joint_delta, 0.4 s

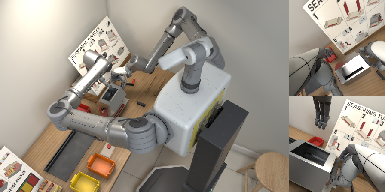R joints 66 55 -111 108 3 -34 119, 592 -138 150, -5 25 -97, 98 21 1, 34, tips 13 14 134, 15 80 135, 7 49 67, -11 46 60. L joints 68 28 -71 99 67 -91 95, 584 -14 257, -51 -11 -85, -83 -21 52, 104, tips 6 35 118, 25 -136 118, 6 -136 118, -11 -137 114. Torso joints 887. Base. Camera -232 614 1499, 38 -47 -80, -78 -63 0

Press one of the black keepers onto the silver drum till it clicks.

R495498503495495502500502t500499500i501501500m500500500r500500500 L500500500499500500499500t500500500i500500499m500500500 B500500500
